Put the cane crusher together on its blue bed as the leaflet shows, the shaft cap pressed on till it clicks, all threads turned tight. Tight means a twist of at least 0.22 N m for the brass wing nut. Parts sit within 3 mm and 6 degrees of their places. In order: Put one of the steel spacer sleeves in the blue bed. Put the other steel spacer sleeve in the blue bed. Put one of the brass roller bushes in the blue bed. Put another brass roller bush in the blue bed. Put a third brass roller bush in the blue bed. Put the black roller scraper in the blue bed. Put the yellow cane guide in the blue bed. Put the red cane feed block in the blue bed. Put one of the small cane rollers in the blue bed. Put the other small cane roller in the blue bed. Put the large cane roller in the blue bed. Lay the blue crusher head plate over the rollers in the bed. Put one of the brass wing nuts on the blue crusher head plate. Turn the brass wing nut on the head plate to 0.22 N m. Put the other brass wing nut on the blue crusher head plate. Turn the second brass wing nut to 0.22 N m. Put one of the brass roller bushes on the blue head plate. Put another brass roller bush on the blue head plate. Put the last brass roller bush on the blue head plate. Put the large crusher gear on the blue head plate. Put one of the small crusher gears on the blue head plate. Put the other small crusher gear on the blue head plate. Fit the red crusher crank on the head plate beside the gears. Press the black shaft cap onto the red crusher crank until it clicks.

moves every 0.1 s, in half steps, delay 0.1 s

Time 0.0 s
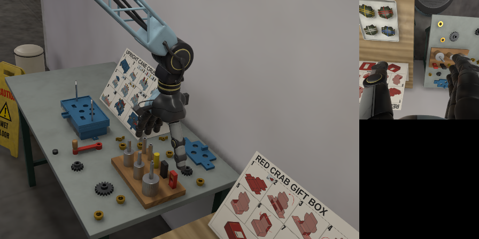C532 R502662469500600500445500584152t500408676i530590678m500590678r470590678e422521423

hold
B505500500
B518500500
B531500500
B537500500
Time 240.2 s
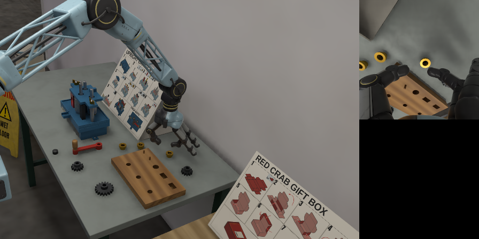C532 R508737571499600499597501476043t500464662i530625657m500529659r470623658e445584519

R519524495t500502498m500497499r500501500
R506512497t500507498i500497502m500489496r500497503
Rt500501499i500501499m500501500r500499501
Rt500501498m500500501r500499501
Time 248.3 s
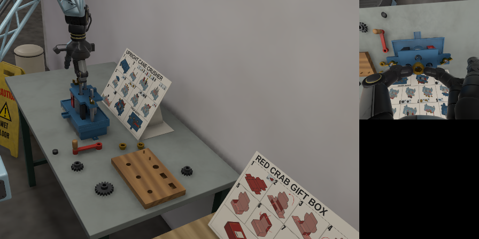C532 R409690617500600500456500590023t500474658i530618663m500520661r470618663e409555521

R500504500
R500504500
R500506500
R500508500
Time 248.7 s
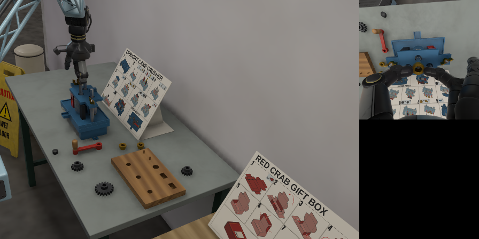C532 R409691617500600500456500590023t500474658i530618663m500520661r470618663e409555522

R500510500
R500512500
R499512497
R499512497
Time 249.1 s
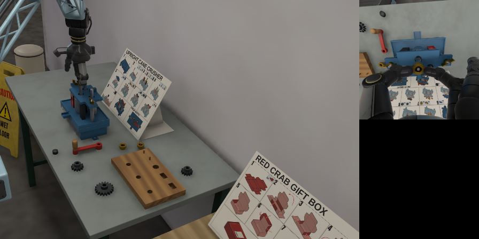C532 R409693617500600500456500590023t500474658i530618663m500520661r470618663e409556523

R500510500
R500510500
R500510500
R501512498
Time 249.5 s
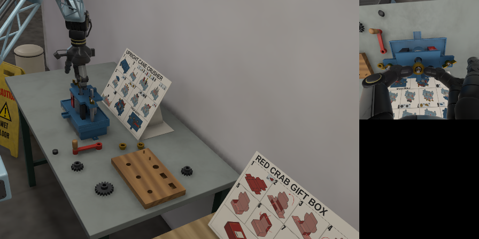C532 R409696617500600500456500590023t500474658i530618663m500520661r470618663e409557523

R501512498
R501510498
R501510498
R500510500
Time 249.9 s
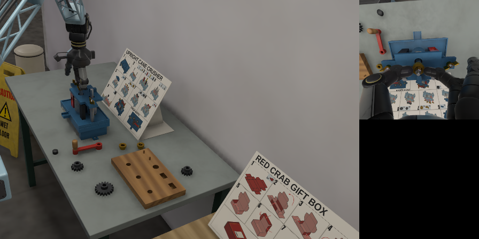C532 R409698617500600500456500590023t500474658i530618663m500520661r470618663e409559524

R500512500
R500512500
R501512498
R501510498
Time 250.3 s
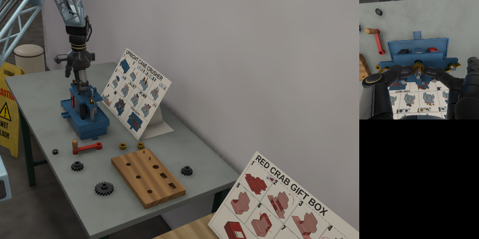C532 R409701617500600500456500590023t500474658i530618663m500520661r470618663e410560525

R501510498
R500508500
R500506500
R501504498
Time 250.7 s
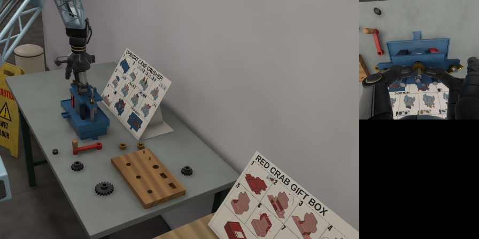C532 R409703617500600500456500590023t500474658i530618663m500520661r470618663e410561526

R501504498
R501504498
R500506500
R500508500
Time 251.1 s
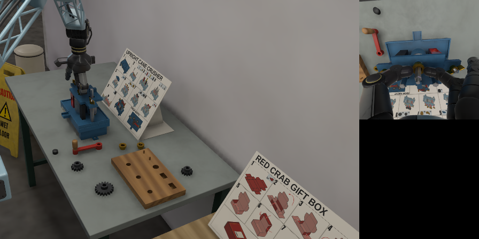C532 R409704617500600500456500590023t500474658i530618663m500520661r470618663e410562526

R500512500
R501512498
R501508498
hold
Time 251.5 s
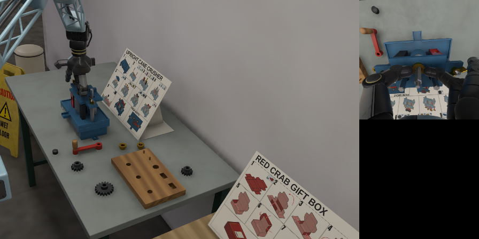C532 R409706617500600500456500590023t500474658i530618663m500520661r470618663e410563527

hold
hold
Rt500507496i500506495m500488495r500504496
Rt500503499i500502498m500496499r500502499
Rt500499500i500499501m500501500r500500501
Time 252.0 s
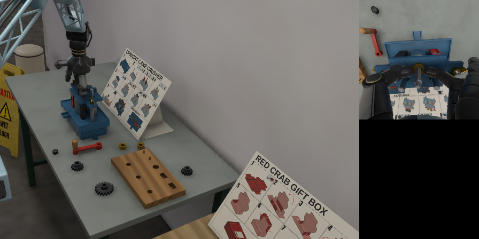C532 R409706617500600500456500590023t500474658i530620661m500520661r470619661e410563527

hold
Rt500498500r500497502
R500500500m500502500
R500498500t500496500m500504500
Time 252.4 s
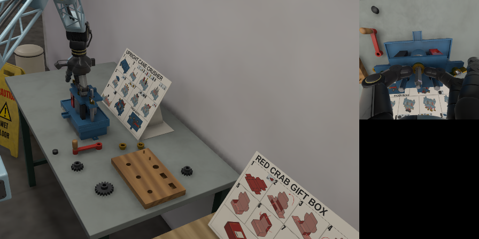C532 R409706617500600500456500590025t500473658i530618662m500521661r470617664e410563527

R500494500t500494500i500502498m500509500r500499500
R500478500t500491500i500504496m500510499r500503498
R501458498500498500500t500494500i500505495r500511491
R507428495500492500500t500498500i500505496r500515488
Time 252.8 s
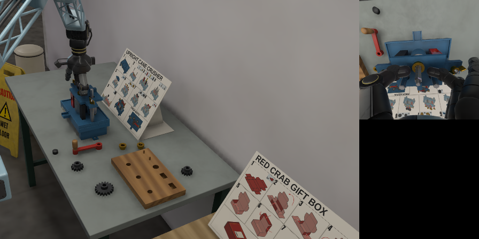C532 R409704617500600500456500590039t500467658i530620661m500530660r470612668e410562527

R517408486500482500500m500501500r500511491
R534414471500464500500r500507493
R554438457498444499500r500503497
R564470451498434499500
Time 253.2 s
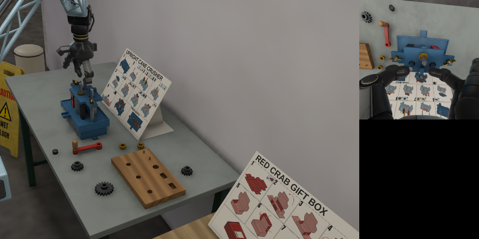C532 R414687613500600501440499580042t500466658i530624657m500532660r470624658e412553519

R567494448497432501500
R566514447497432501500
R567526448499430502500
R566538447500430500500
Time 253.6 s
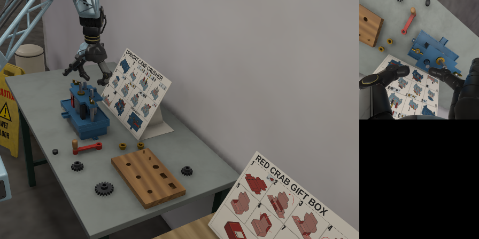C532 R428686603500600500409500541042t500466658i530624657m500532660r470625657e424550509

R567544448500432500500
R566554447498432499500
R567562450498432499500
R564572451500434500500
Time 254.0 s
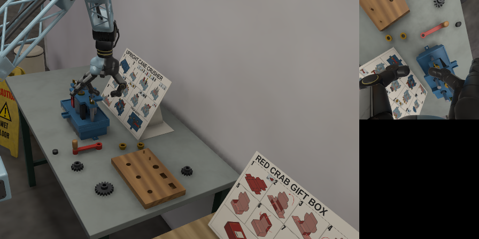C532 R441696592500600500400500493042t500466658i530624657m500532660r470625657e438553502

R561580451500436500500
R556588456500442500500
R552594460500448500500
R543600467500456500500
